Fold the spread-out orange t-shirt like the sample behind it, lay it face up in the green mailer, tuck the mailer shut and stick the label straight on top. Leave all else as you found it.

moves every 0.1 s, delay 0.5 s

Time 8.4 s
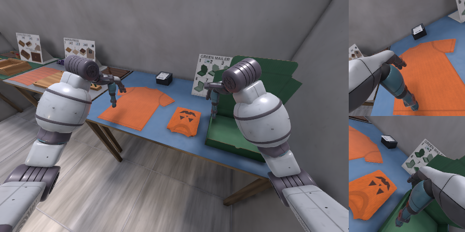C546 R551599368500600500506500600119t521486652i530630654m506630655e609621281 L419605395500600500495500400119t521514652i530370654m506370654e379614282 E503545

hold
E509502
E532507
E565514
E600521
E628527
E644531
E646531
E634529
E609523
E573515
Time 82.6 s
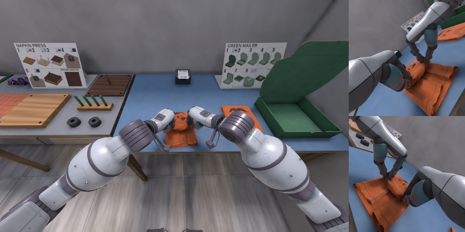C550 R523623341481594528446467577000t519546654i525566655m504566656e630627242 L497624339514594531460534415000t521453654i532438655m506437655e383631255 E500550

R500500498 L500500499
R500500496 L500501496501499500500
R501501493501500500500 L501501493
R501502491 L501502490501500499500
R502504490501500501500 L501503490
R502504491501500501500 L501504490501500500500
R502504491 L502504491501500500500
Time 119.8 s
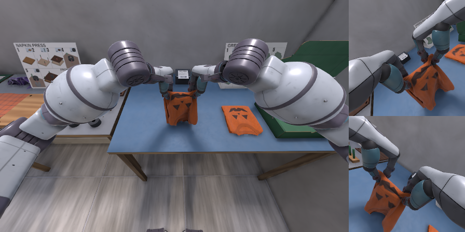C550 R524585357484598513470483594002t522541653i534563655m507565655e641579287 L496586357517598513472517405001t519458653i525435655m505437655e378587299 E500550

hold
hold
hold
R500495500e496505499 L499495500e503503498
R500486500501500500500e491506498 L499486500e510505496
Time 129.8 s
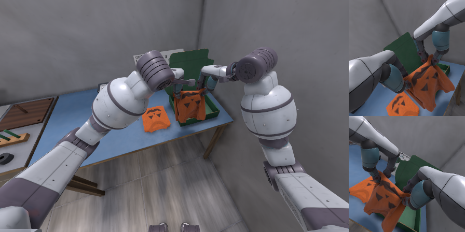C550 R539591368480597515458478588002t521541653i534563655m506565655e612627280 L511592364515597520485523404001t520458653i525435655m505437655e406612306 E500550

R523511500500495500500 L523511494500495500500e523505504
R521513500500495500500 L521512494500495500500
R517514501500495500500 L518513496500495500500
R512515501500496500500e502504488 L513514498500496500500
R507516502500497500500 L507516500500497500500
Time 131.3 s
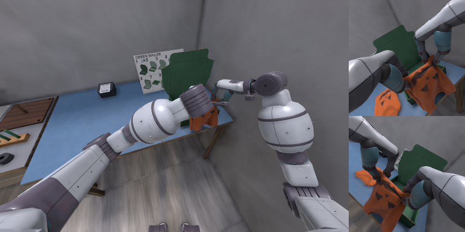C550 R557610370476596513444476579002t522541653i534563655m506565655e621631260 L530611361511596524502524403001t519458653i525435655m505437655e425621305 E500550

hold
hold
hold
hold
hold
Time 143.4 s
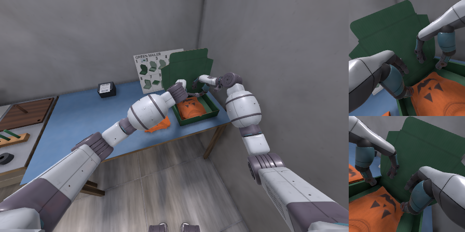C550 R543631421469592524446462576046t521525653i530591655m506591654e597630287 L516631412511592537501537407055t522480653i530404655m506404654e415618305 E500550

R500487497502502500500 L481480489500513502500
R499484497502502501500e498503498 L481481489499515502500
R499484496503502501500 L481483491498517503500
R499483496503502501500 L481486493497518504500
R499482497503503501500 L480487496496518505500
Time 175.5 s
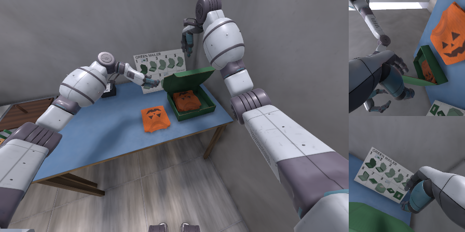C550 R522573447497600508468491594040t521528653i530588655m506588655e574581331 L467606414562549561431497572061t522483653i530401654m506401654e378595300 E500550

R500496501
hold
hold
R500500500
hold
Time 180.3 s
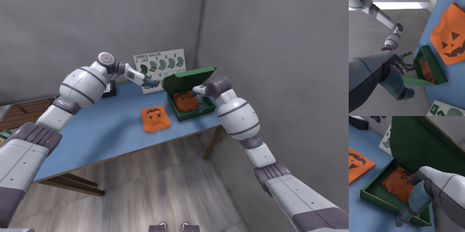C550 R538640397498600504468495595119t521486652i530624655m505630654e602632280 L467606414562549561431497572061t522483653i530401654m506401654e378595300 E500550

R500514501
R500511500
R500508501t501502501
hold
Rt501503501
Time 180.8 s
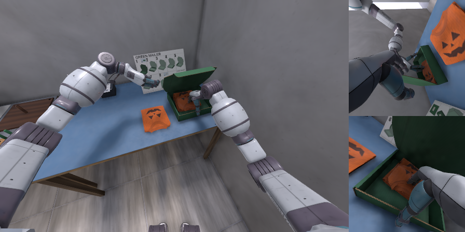C550 R537652401501600497468504595119t521485651i530624655m505630654e598632283 L467606414562549561431497572061t522483653i530401654m506401654e378595300 E500550

Rt501504502m501500501
Rt501504502
Rt501504501
Rt501503501m500499500
hold
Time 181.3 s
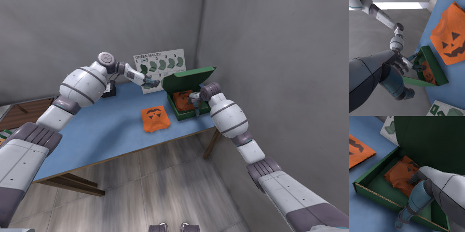C550 R537655401501600497468503595119t521484651i530624655m505631654e597633283 L467606414562549561431497572061t522483653i530401654m506401654e378595300 E500550

R500502500t501503501
R500502500
R500502500
Rt500499500
R500502500t499498500
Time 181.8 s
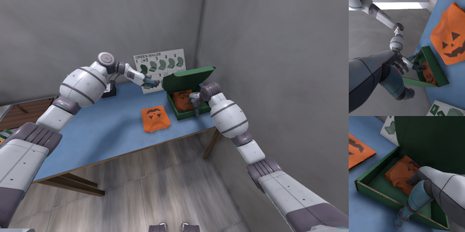C550 R537655401501600497468503595119t522488652i530624655m506631655e597633283 L467606414562549561431497572061t522483653i530401654m506401654e378595300 E500550

Rm499499500
R500502500t499499500
hold
R500503500m500499500
Ri500506498
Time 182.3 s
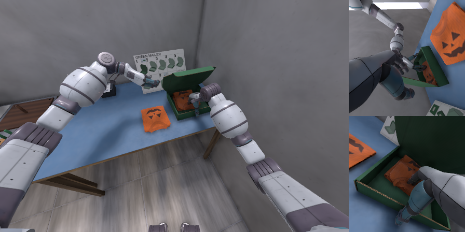C550 R537656401501600497468503595119t522487652i530624655m506631654e597633282 L467606414562549561431497572061t522483653i530401654m506401654e378595300 E500550

Ri500507498
R500502500i500507497
Ri500506498
hold
R501502500
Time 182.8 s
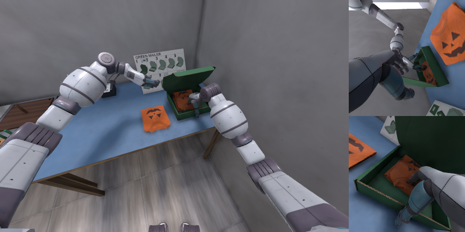C550 R537656401501600497468503595119t521487652i530625655m505630654e597634282 L467606414562549561431497572061t522483653i530401654m506401654e378595300 E500550

hold
Ri501500500
Rm500498501
Ri501499500
hold
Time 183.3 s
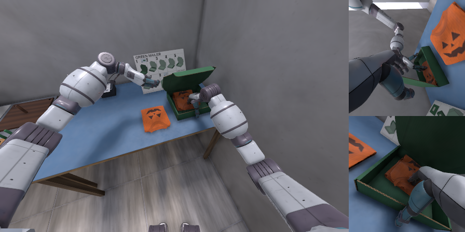C550 R537656401501600498468502595119t521487652i530632653m505631654e597634282 L467606414562549561431497572061t522483653i530401654m506401654e378595300 E500550

R500502500i500498501
hold
hold
Ri500498501
hold
Ri499498500
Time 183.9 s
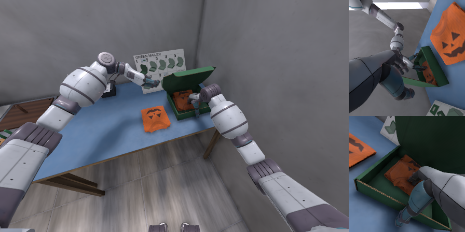C550 R537656401501600498468502595119t521487652i530632653m506630654e597634282 L467606414562549561431497572061t522483653i530401654m506401654e378595300 E500550

hold
hold
hold
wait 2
Ri500499500
Ri500497501
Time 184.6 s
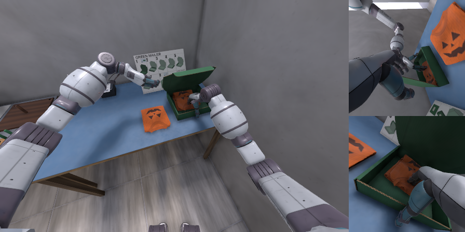C550 R537656401501600498468502595119t521487652i529629653m506630654e597634282 L467606414562549561431497572061t522483653i530401654m506401654e378595300 E500550

Ri500496501
Ri500494502
Ri500494502
Ri500493502m501498500
hold
hold
Ri501497501m500498501
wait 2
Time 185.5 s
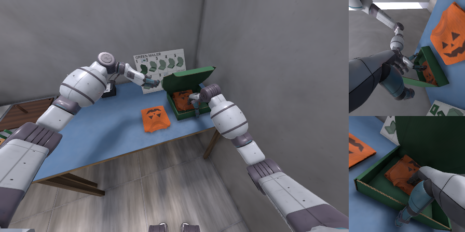C550 R537656401501600498468502595119t521487652i529622655m506630654e597634282 L467606414562549561431497572061t522483653i530401654m506401654e378595300 E500550

hold
Ri500499500
Ri500500499
Ri499501499
Rm499499500
Ri499498501
Ri500497501
hold
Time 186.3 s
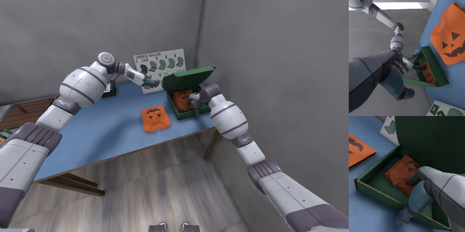C550 R537656401501600498468502595117t521487652i530619656m506630655e597634282 L467606414562549561431497572061t522483653i530401654m506401654e378595300 E500550

Ri500499500
hold
hold
Rm500498501
hold
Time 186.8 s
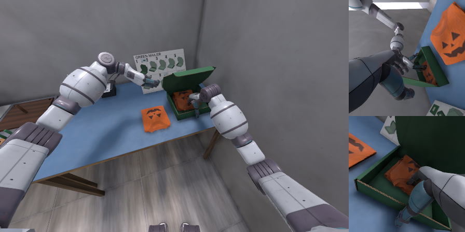C550 R537656401501600498468502595117t521487652i529618656m506630655e597634282 L467606414562549561431497572061t522483653i530401654m506401654e378595300 E500550

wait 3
Rm501498500
Rt500506501i500498501
Rt500509501i500499499m500495500
R501502498t500512501i500497499m500492500
Rt500511500i500495498m500489500
R501502497t500511500i500493499m500487500
R501501497t500511500i500491499m500487500
Rt500511500i500489500m500487500
R501501498t500501500i501494500m500487500
R501501498i501494500m500488500
R501501498t500506500i500497500m500500501
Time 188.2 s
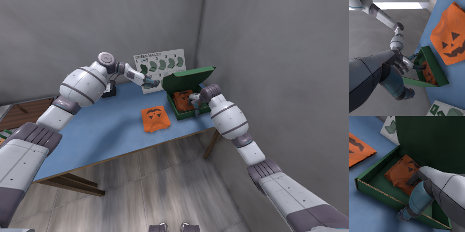C550 R537657400501600498468502595094t521503653i529613655m506621654e598634281 L467606414562549561431497572061t522483653i530401654m506401654e378595300 E500550

R501500498t500517500i500490500m500499501
R501500498t501528498i499484499m500496500
R501501498t502529496i500482498m500492499
R500501498t500496500i500505500m499495500
R500501498t499485501
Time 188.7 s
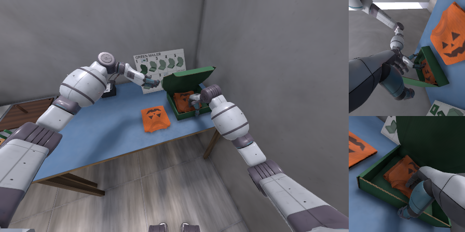C550 R538657399501600498468503595076t522508653i530603654m506605654e598634280 L467606414562549561431497572061t522483653i530401654m506401654e378595300 E500550

R500501498t498480501
R501502497t499493500
Rt500499500m500498500
R501502497
R501503497i500501500
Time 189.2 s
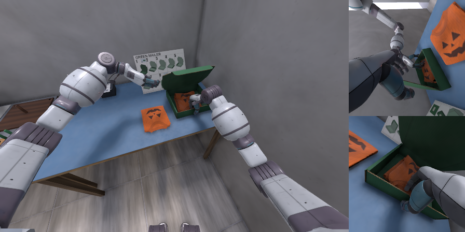C550 R538657398501600498468503595051t522526653i530593654m506601654e599634279 L467606414562549561431497572061t522483653i530401654m506401654e378595300 E500550

R501503497t500501500m501497500
R502503497i500502500
hold
R501503498
hold
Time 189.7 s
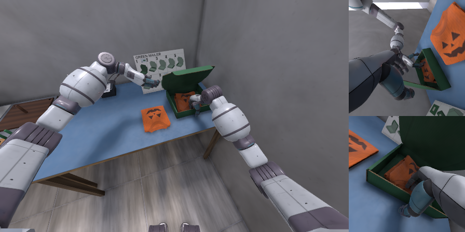C550 R538657397501600498468503595067t521514653i530600654m505602654e599635278 L467606414562549561431497572061t522483653i530401654m506401654e378595300 E500550

R501504499
Ri501501501m500496500
hold
hold
hold
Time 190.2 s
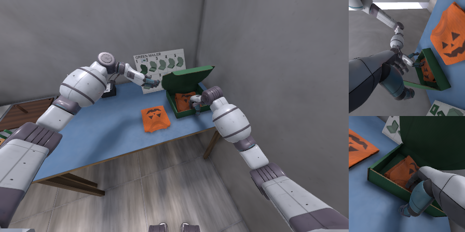C550 R539657396501600498468502595067t521514653i530601654m506602654e600635278 L467606414562549561431497572061t522483653i530401654m506401654e378595300 E500550

Ri500501500
hold
Rm499495500
R501502500t500503500i500498499m500499500
R501500499t500505500i500495499
R501496499498501500500t500505500m500501500
R501490499497501500500t500504500i500495500
R501485500t500504500i500496500
R501483501t500499500i500500501
R500483501t500507499i500496500m500496500
R500482502t500501500i500499500m500498500
R499482503t500502500m500495500
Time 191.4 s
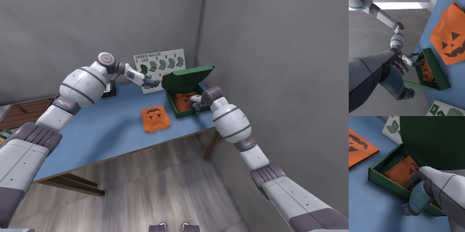C550 R539655395501600496469504595060t521519653i530596654m506603654e600635278 L467606414562549561431497572061t522483653i530401654m506401654e378595300 E500550

R499484504m500495500
R499485504m500495500
R499489503i500499500m500499500
R499493502t501510499i500493499m500498499
Rt500501500i499500500m500498500
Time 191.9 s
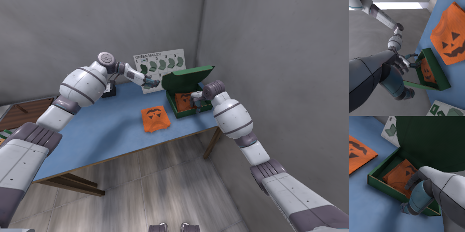C550 R539647396501600496469505595053t521523653i530593655m506600654e600632282 L467606414562549561431497572061t522483653i530401654m506401654e378595300 E500550

Rt500498500i500502500
hold
hold
R500500502t500498500i500501500m500501500
R500500505t500495500i500505500m500504500
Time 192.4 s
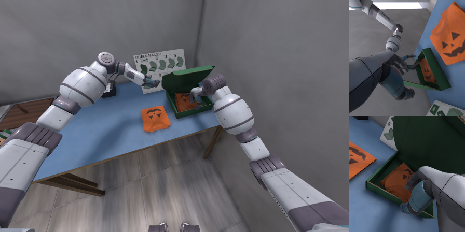C550 R538642397501600495469505595044t522528653i530589654m506594654e600630285 L467606414562549561431497572061t522483653i530401654m506401654e378595300 E500550

R499500509500499500500t500492500i500508500m500508500
R499501513t500489500i500510500m500510500
R498500518500498500500t500489500i500511500m500511500
R498501520500498500500t500488500i500511500m500511500
R498500521500498500500t500489500i500511500m500511500
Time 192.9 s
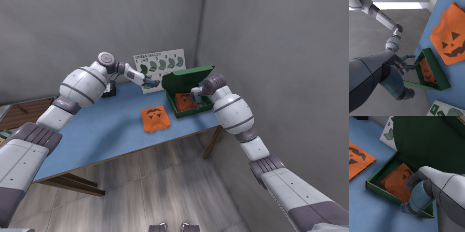C550 R538642398501600495469505595052t521522653i530594654m506595654e599630286 L467606414562549561431497572061t522483653i530401654m506401654e378595300 E500550

R500501519500498500500t500491500i500508500m500508500
R500501517
R500501515501498500500
R499501512501498500500
R500501510500498500500
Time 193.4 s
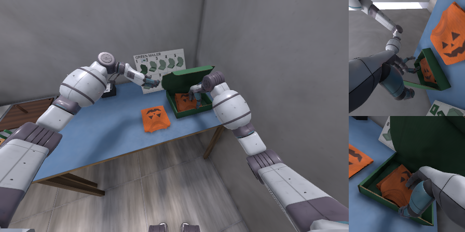C550 R538642406501600495466505594082t521507653i530610655m506610655e596627292 L467606414562549561431497572061t522483653i530401654m506401654e378595300 E500550

R500505508499497500500
R501509507497497499500
R501515505496496498500
R500516505496497498500
R500517503496498498500
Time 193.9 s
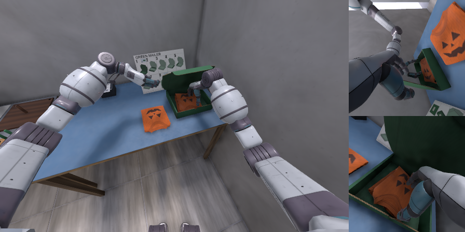C550 R537643414502600495463505593096t521500653i530616655m506616654e594624296 L467606414562549561431497572061t522483653i530401654m506401654e378595300 E500550

R500515501495499498500
R501512499496499498500
R501510499496500498500
R501507499
R500504500498500499500
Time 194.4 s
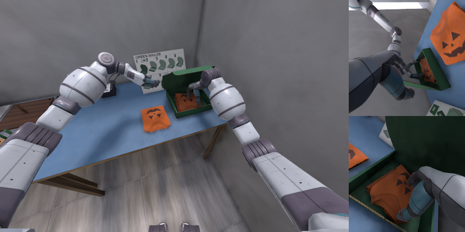C550 R538648416504599489458511590096t521500653i530616655m506616654e591622300 L467606414562549561431497572061t522483653i530401654m506401654e378595300 E500550

hold
hold
hold
hold
hold
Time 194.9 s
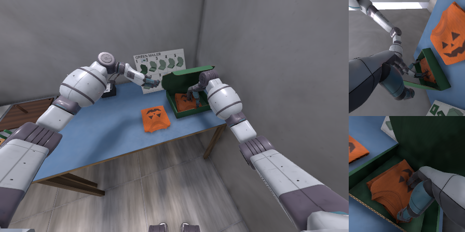C550 R538653416507598483458518589096t521500653i530616655m506616654e590621302 L467606414562549561431497572061t522483653i530401654m506401654e378595300 E500550

hold
hold
R501502499i499500500
hold
hold
R500502500
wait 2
Ri500499500
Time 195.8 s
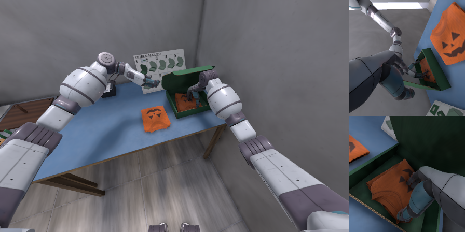C550 R538653416507598483458518589096t521500653i529616654m506617654e590621302 L467606414562549561431497572061t522483653i530401654m506401654e378595300 E500550

hold
Ri501499500
hold
Rm500499501
Ri500500501
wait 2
R501503499t500497500i500503500m500503500
R502502498t500494500i500508499m500507500
R502502497t501492500i500510499m500512500
R502502497t501490499i500511498m500516499
R502502497i500510497m500516499
R502502497t500492498i500510496m500514499
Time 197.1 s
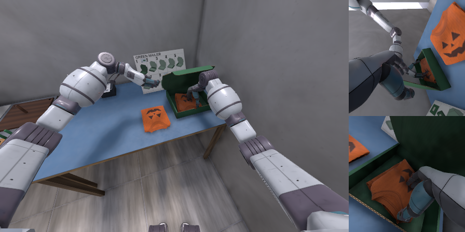C550 R538653416507598483458518589096t521500653i530616655m506616655e590621302 L467606414562549561431497572061t522483653i530401654m506401654e378595300 E500550

R502502496t500490497i500506498m500510499
R501503496t500489497i500499501
R502503496t500488496i500496502m500504499
R502502496t500487496
R502502496t500488496m500502500
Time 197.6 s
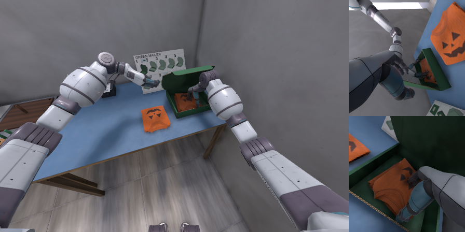C550 R539653415507598484458518589118t522494654i530632652m506632654e591621300 L467606414562549561431497572061t522483653i530401654m506401654e378595300 E500550

Rt500489496i500498501m500501500
Rm499500500
Ri500499500m499500500
Rt500495498m500499500
Rt499497499
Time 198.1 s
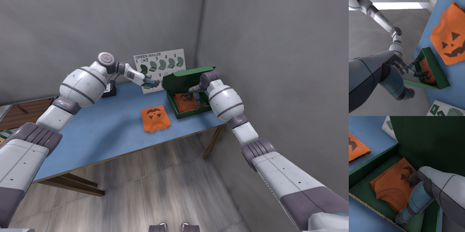C550 R540653413507598484458518589119t522488652i530631653m506635654e592622299 L467606414562549561431497572061t522483653i530401654m506401654e378595300 E500550

Rt499498499i500504499m500499500
Rt499500499i500506498
Rt500501500
Rt497502500i500505498m499499501
Rt502502501m499498501
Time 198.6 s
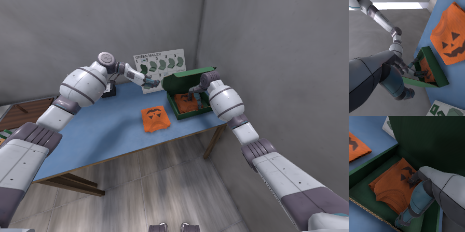C550 R540653413507598484458518589119t521484650i530626655m506632654e592622299 L467606414562549561431497572061t522483653i530401654m506401654e378595300 E500550

Rt501501501
Rt500501502m500497501
Rt501500501i501505498
Rm500497501
Rt501500500m500497501
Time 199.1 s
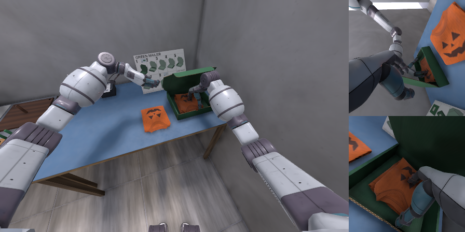C550 R540653413507598484458518589119t519485650i530629654m506633654e592622299 L467606414562549561431497572061t522483653i530401654m506401654e378595300 E500550

Rm500496501
hold
Ri500505498
Ri500506498m500497500
hold
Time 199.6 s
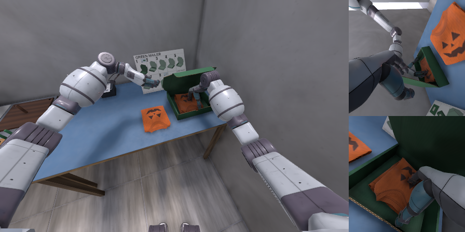C550 R540653413507598484457518589119t521486652i530629654m506631655e592622299 L467606414562549561431497572061t522483653i530401654m506401654e378595300 E500550

Rm500497500
hold
Ri500500499
Ri500499500
Ri500499500
Ri500501500
hold
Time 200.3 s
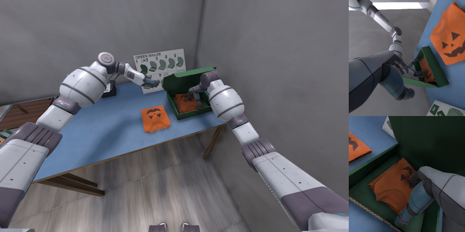C550 R540653413507598484458518589119t521486652i530634652m506630654e592622299 L467606414562549561431497572061t522483653i530401654m506401654e378595300 E500550

hold
hold
Rm500499501
R500502499500500500500
hold
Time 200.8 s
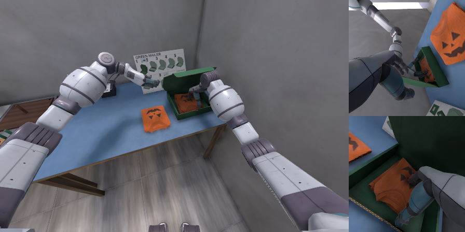C550 R540653413507598484458518589119t521486652i530630653m506630654e592622299 L467606414562549561431497572061t522483653i530401654m506401654e378595300 E500550

R500501500501501501500
R500499500502501501500i500499500
R500499500503501501500
R500498500504500502500
R500498500504501502500
R500497500505501502500m500501499
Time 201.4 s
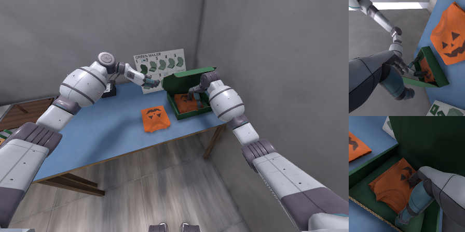C550 R540653413507599485458516589119t521486652i530631653m506630655e592623299 L467606414562549561431497572061t522483653i530401654m506401654e378595300 E500550

R499497500505501502500
R500498499506501502500
R499498498505502503500m500501500
R500499497505503503500
R499498497505503502500
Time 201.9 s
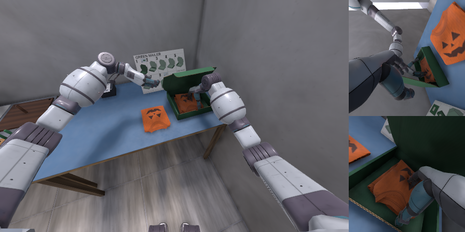C550 R539652413504600492459509591119t521486652i530630653m506629655e594625295 L467606414562549561431497572061t522483653i530401654m506401654e378595300 E500550

R500500497505503501500
R500499496504502501500
R502499494502502501500
R502500492
R504500490500502500500
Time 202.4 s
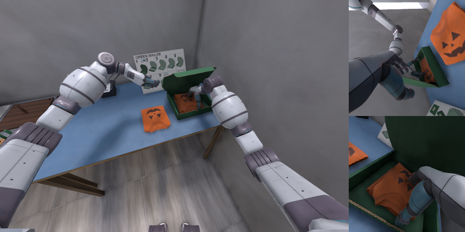C550 R539651413500600501462499592119t521486652i530630653m506630654e596629290 L467606414562549561431497572061t522483653i530401654m506401654e378595300 E500550

R504500489501502500500
R505500488
R504500489t500498499
R504500490500501501500
R503500490t500497499
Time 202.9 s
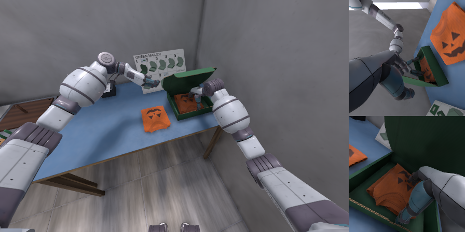C550 R540650410498600505465495594119t521487652i530630653m506630654e597631285 L467606414562549561431497572061t522483653i530401654m506401654e378595300 E500550

R504500491500501500500
R504500491
R503500492t500498499
R503500493499501500500
R502500495
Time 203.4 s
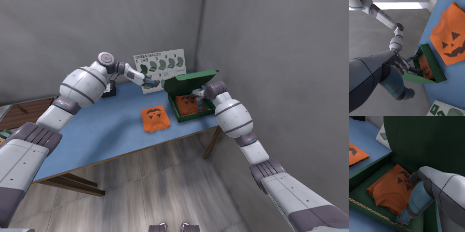C550 R542650404498600506467494594119t521487652i530630653m506630654e600633280 L467606414562549561431497572061t522483653i530401654m506401654e378595300 E500550

R502501495t500500499
Rt501502500
R500500498t501504501
Rt501505502
Rt500500501
